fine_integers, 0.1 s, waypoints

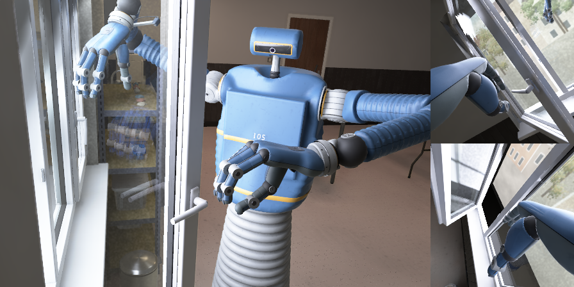R 593 -417 1632, 0 0 -100, 100 0 0, 154, tips 26 -17 196, 37 167 199, 7 168 200, -22 168 194. L 829 159 1477, 46 -46 -75, -47 59 -65, 44, tips 27 -40 198, 37 -110 200, 7 -111 200, -22 -112 194. Camera 1560 432 1881, -86 -39 -33, -43 90 7
59275,-41723,163224,-22214,-22203,1,15360,2635,-1736,19636,3710,16704,19850,699,16785,19959,-2205,16843,19371,82919,15934,147664,-9204,25309,-9140,4417,2658,-4016,19782,3679,-10972,19997,734,-11075,19984,-2184,-11189,19365

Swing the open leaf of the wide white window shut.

59154,-41717,163255,-22207,-22206,2,15360,2630,-1731,19637,3712,16702,19851,695,16783,19960,-2208,16840,19372,86939,14538,144664,-5287,26527,-10748,4545,2685,-4027,19773,3675,-11028,20011,736,-11112,20001,-2186,-11182,19369
